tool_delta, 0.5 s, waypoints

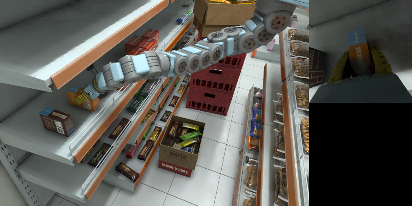R -279 597 753, -69 67 28, 38 0 93, 41. Base. Camera 1411, 3 63 77, 100 -4 0

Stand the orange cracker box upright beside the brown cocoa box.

R500500500500500500525 B500500500
